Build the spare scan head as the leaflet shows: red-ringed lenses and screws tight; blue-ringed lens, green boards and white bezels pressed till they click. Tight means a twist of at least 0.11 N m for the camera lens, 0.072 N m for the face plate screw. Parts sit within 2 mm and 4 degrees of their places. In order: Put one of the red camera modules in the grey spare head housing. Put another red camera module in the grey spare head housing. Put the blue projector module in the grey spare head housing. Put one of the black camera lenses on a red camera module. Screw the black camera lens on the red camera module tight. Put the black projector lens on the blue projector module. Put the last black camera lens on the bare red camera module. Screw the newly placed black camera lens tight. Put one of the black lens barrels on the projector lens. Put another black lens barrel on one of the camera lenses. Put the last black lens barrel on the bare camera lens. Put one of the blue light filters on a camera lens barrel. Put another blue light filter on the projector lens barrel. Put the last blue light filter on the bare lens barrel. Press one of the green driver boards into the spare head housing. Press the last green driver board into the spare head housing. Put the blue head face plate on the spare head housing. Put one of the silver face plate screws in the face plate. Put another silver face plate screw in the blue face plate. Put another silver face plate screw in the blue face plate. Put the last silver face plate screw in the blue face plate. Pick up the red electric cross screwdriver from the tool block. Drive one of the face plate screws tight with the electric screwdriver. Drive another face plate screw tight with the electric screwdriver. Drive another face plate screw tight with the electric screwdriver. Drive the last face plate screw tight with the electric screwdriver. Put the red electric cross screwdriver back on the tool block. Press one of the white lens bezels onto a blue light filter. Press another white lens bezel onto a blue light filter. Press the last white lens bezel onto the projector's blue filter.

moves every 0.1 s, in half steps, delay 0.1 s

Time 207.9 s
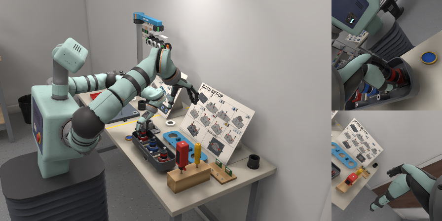C527 R515622499500600501587500550081t513490603i518589604m503590605e446609441 L472715606500600500568500573043t513488604i518432605m503433605e425661650

L494496500500446500500m500500501e470498533
L493498501500420500500
L494498503500408500500
L497496500499402499500
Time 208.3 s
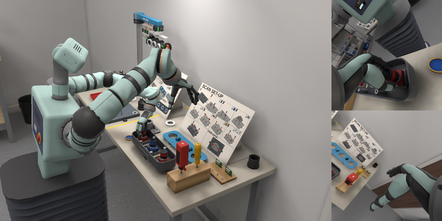C527 R515622499500600501587500550081t513490603i518589604m503590605e446609441 L472715606499600501537500593043t512488604i517432605m503433605e418660656

L499496499499400499500
L499496501499400499500e446464536
L499496501500400497500
L497498500499404499500
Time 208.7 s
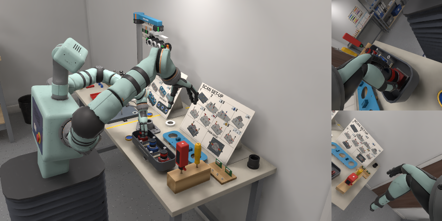C527 R515622499500600501587500550081t513490603i518589604m503590605e446609441 L472715606499600501463499593043t512488604i517432605m503433606e405656666

L496496498499410499500
L496496498500410500500
L499496499499406499500
L500494500500402497500
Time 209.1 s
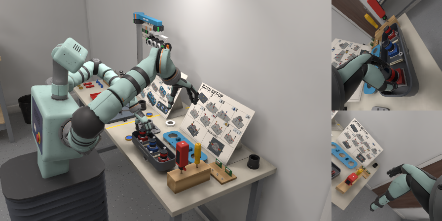C527 R515622499500600501587500550081t513490603i518589604m503590605e447609441 L471716606498600501411498546043t512488604i517432605m503433606e403647667

L500496500500400497500
L500496500503404497500
L500496500504416499500
L499496501503436497500
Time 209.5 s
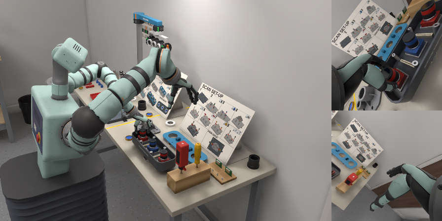C527 R515622499500600501587500550081t513490603i518589604m503590605e447609441 L472715606499600499404499473043t512488604i517432605m503433606e411650662

L497496500501468499500
hold
hold
hold
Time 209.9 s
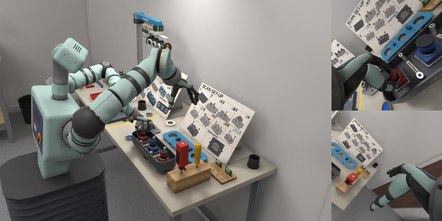C527 R515622499500600501587500550081t513490603i518589604m503590605e447609441 L472715606501600499416500446043t512488604i517432605m503433606e418649657

hold
Lt500498500i500502500m500502500
Lt500495500i500505500m500505500
Lm500505500
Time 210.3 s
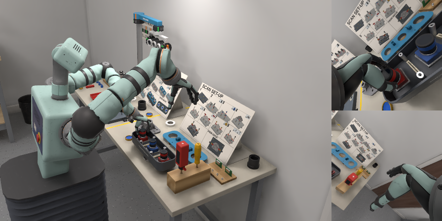C527 R515622499500600501587500550081t513490603i518589604m503590605e447609441 L472715606500600500416500446043t512488604i517433605m503433606e418649657

Lt500495500i500505500m500506500
Lt500496500i500505500m500505500
Lt500496500i500505500
Lt500498500i500501500m500501500
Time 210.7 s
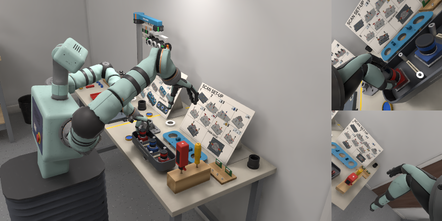C527 R515622499500600501587500550081t513490603i518589604m503590605e447609441 L472715606500600500416500446031t512483604i517439605m503440606e418649657

Lt501491498i500504499m500502499
Lt502483496i500509498m500505498
Lt502481495i500511497m500506498
Lt502480495i500514497m500508498
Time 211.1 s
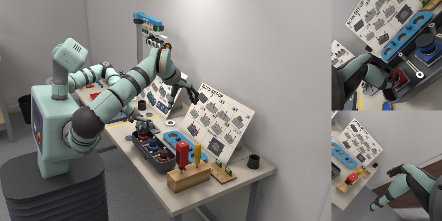C527 R515622499500600501587500550081t513490603i518589604m503590605e447609441 L472715606500600500416500446027t513481604i518440605m503442605e418649657

hold
L497498500500502500500t501481495
L497498500501528501500t501482495i499512497m501505498
L499498499501560501500t501485496i499509497
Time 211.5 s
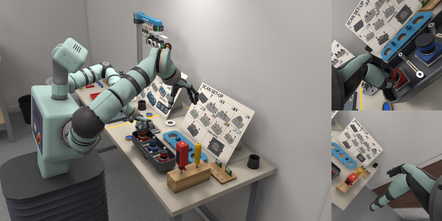C527 R515622499500600501587500550081t513490603i518589604m503590605e447609441 L472715606500600500414500450026t513481604i518441605m503443605e418649657

L497500500500582500500t501488497i499508498m501503499e443512544
L497500500500596500500i499507498
L494500500500600500500t501486497i500509498m500504499
L494500500499600501500t501483496i500511497m500505498
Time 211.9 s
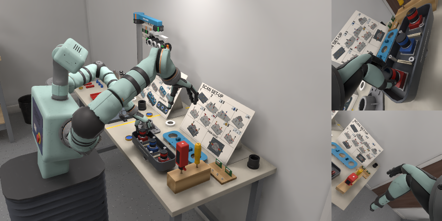C527 R515622499500600501587500550081t513490603i518589604m503590605e447609441 L472715606499600502401499512027t513481604i517441605m504443605e407650665

L496500498499598501500i500512497m500506498
L497498500497590500500t502483496e500502500
L499498501497588500500e503542500
L497498500497594500500
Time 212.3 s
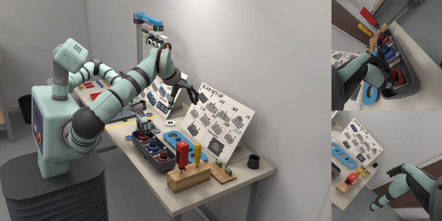C527 R515622499500600501587500550081t513490603i518589604m503590605e447609441 L472715606500600502433498574026t512480604i518441605m503443605e403648667

L497498500497600500500
L497500500499602501500t501485496i499511498m501505499
L497500500500602500500
L497498500500600500500t501487497i499510498m501505499
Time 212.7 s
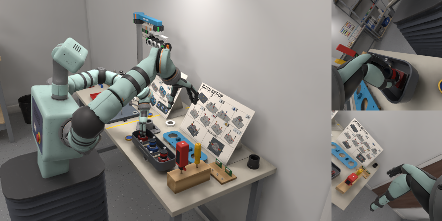C527 R515622499500600501587500550081t513490603i518589604m503590605e446609441 L472715606501600500503500600026t512480604i518440605m503442605e410659663

L497498500501592501500t501488497i499509498m500505499
L496498501503582500500t501489498i499508498m500504499e556492449
L496498501501558499500t501490498i500507498m500503499
L497498503503526500500t501491498i500506499
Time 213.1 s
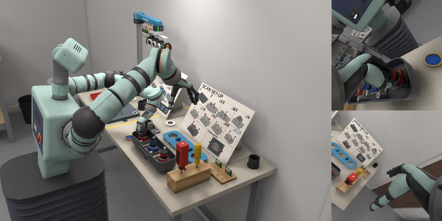C527 R515622499500600501587500550081t513490603i518589604m503590605e446609441 L472715606501600499564501577027t513481604i517441605m503443605e423660652

L497498503
Lt501490498i500507499
Lt501489498i500508498
Lt500494499i500504499m500502499
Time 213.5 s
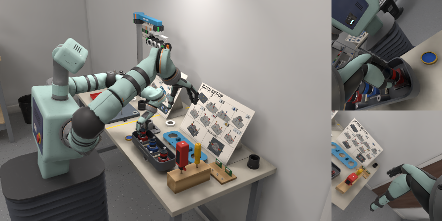C527 R515622499500600501587500550081t513490603i518589604m503590605e446609441 L472715606500600500569500573027t513481604i518441605m503442605e425660650

Lt501500500i499500500m500500501
Lt500501500i500499500m500499500
Lt500502500i500498500m500498500
Lt500502500i500498500m500498500
Lt500503500i500497500m500497500
Lt500506500i500494500m500491500
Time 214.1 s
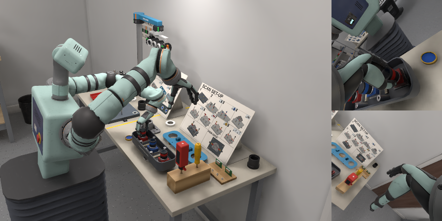C527 R515622499500600501587500550081t513490603i518589604m503590605e446609441 L472715606500600500568500573032t513483604i518438605m503440606e425660650

Lt500505500i500495500m500493500
Lt500503500i500497500
hold
hold
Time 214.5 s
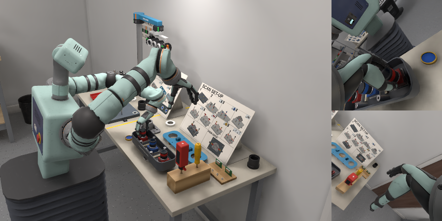C527 R515622499500600501587500550081t513490603i518589604m503590605e446609441 L472715606500600500568500573043t512488605i518433605m503433606e425660650

hold
L497498500500482500500
L496498501500448500500
L496496501500422500500
L496498501500408500500e443496550
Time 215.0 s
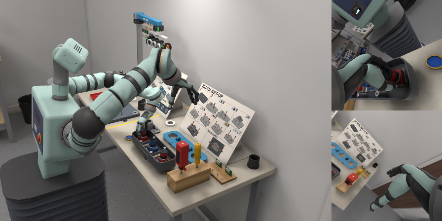C527 R516622499500600501587500550081t513490603i518589604m503590605e446609441 L472715606500600501547499588043t512488605i518433605m503433606e422660653

L496498501500402500500
L497496500499400499500
L497498500499400499500
L499498501499398499500
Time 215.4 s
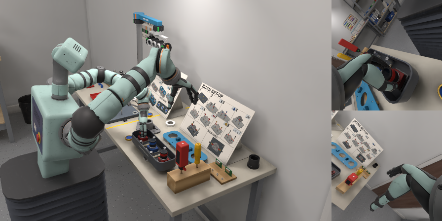C527 R515622499500600501587500550081t513490603i518589604m503590605e446609441 L472716606499600502474498597043t512488605i518433605m503433606e409658664

L499496501499402499500
L496496498499410499500
L494498497500412500500e499496501
L497496500500406500500
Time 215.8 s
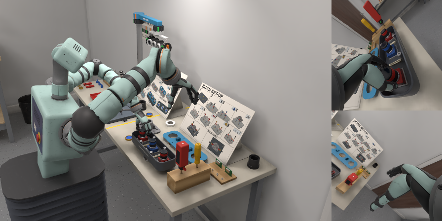C527 R515622499500600501587500550081t513490603i518589604m503590605e447609441 L472716606498600501416498555043t512489605i518433605m503433606e402648667

L501496501500400497500
L500496500502400496500
L499496499503404497500
L499496499501416499500
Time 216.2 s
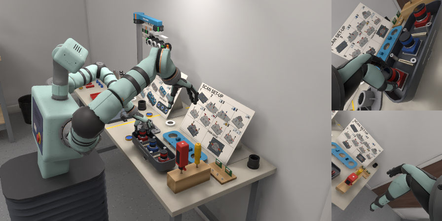C527 R515622499500600501587500550081t513490603i518589604m503590605e447609441 L472716606499600499402498483043t512489605i518433605m503433606e408651664

L499496501501434499500
L497496503504464499500
hold
L496498501
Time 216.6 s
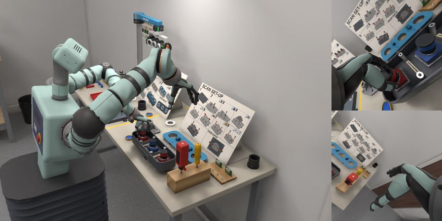C527 R515622499500600501587500550081t513490603i518589604m503590605e447609441 L472715606500600500416500446043t512489605i518433605m503433606e418650657

hold
Lt500495500i500504500m501505500
Lt500494500i500505500m501506500
Lt500494500i500505500m500506500
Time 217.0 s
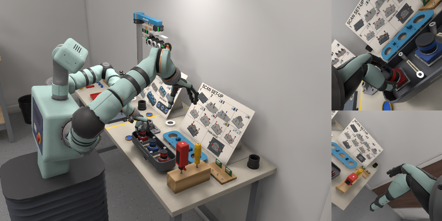C527 R515622499500600501587500550081t513490603i518589604m503590605e447609441 L472715606500600500416500446039t513487605i518435605m503435606e418650657

Lt500495500i500505500m500506500
Lt500499500i500501500m500501500
Lt501495499i500503499m500502499
Lt501487497i500508498m500503498
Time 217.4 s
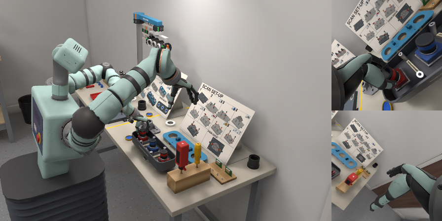C527 R515622499500600501587500550081t513490603i518589604m503590605e447609441 L472715606500600500416500446031t513483605i518439606m503440606e418650657

Lt502480495i500512497m500506498
Lm500505498
Lt501481495i499514497m500507499
L497496500500510500500
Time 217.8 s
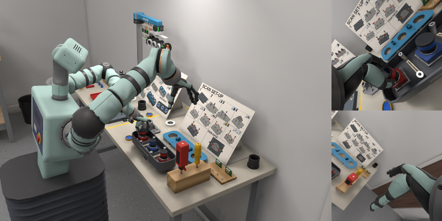C527 R515622499500600501587500550081t513490603i518589604m503590605e447609441 L472715606500600500416500446027t513480604i518440605m503442605e418650657

L499498499499542501500m500506498
L499498499499572501500t501482495i499513497
L497498500499588499500t501483495i500511497m501504498
L496498501499598499500t501485496i500510498
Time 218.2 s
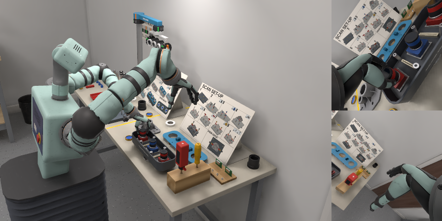C527 R515622499500600501587500550081t513490603i518589604m503590605e447609441 L472715606499600500402499481026t513481604i517441605m503443605e412652662

L494498500499602501500t501486496
L496498498499600501500
L497498500497596500500i499511497m500505499
L499498501499592499500t502484496i499512497
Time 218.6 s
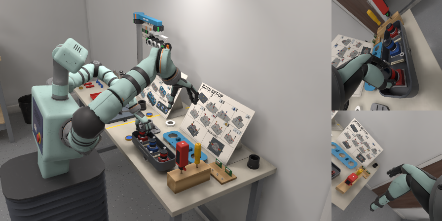C527 R515622499500600501587500550081t513490603i518589604m503590605e447609441 L472716606498600501416498554027t512480604i518440605m503442605e402651667

L500498500499594499500t503482495i499513496m500506498
L497496500497600500500t502481495
L497496500497602500500m501505499
L497498500500600500500m501505499
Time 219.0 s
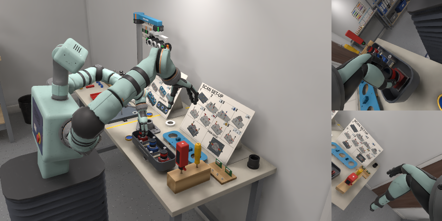C527 R515622499500600501587500550081t513490603i518589604m503590605e447609441 L472715606500600500475499597026t513481604i517441605m503443604e406656666

L497498500500600500500e566512451
L497496500500600500500
L497496500503588500500t502482495
L497498500503572500500
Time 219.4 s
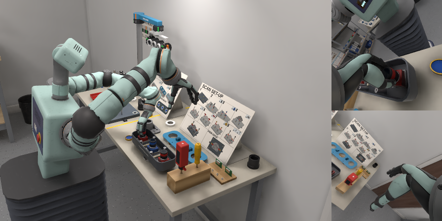C527 R515622499500600501587500550081t513490603i518589604m503590605e446609441 L472715606500600499547501588026t513481604i517441605m503442605e419660656

L496498501503542500500t501483495i500512497
L496496501503514500500
Lt501483496
hold
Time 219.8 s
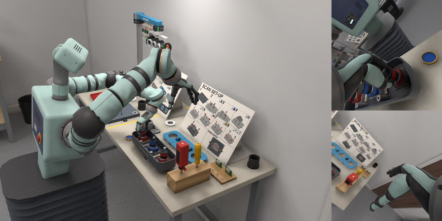C527 R515622499500600501587500550081t513490603i518589604m503590605e446609441 L472716606500600500569500573026t513481604i518441605m503442605e425660650

hold
Lt501484496i499511498m500504499
L497498503i499510498
Lt501485497
Lt501487497i499509498
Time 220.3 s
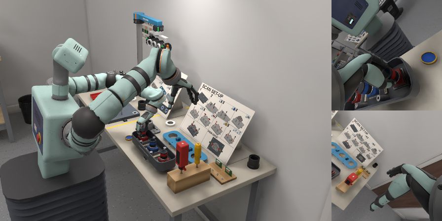C527 R515622499500600501587500550081t513490603i518589604m503590605e446609441 L472715606500600500569500573027t512481604i518441605m503442605e425660650

Lt501488497i500508498m501503499
Lt501489497i500507498
Lt501490498
Lt500495499i500504499m500501499
Lt500500501i499500500m499500500
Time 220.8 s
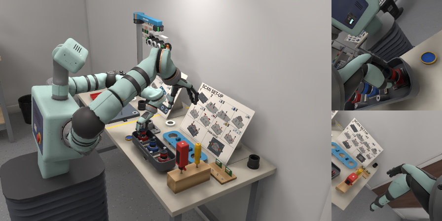C527 R515622499500600501587500550081t513490603i518589604m503590605e446609441 L472716606500600500569500573028t512481604i518441605m504442605e425660650

Lt500501500i500499500m500499500
Lt500501500i500498500m500498500
Lt500502499i500498500m500498500
Lt500503500i500497500m500497500
Lt500506500i500494500m500492500
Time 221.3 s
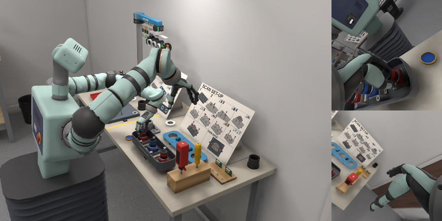C527 R515622499500600501587500550081t513490603i518589604m503590605e446609441 L472716606500600500569500573032t512483604i518438605m503440605e425660650

Li500495500m500494500
Lt501503500
hold
hold
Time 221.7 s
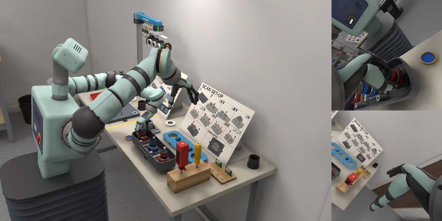C527 R515622499500600501587500550081t513490603i518589604m503590605e446609441 L472716606500600500569500573043t513488604i518433605m503433605e425660650

hold
L496496501500482500500
L496496501500448500500
L497496500500422500500e453500546
L496496501499408499500
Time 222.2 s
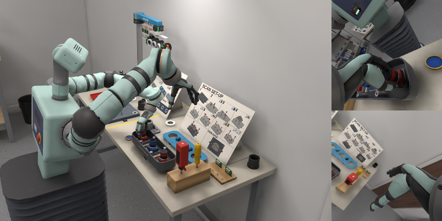C527 R515622499500600501587500550081t513490603i518589604m503590605e446609441 L472715606500600501547499588043t513488604i518433605m503433605e422660653

L496496501499402499500
L497498500499400499500e443480541
L499498499499400499500
L497498500499400499500
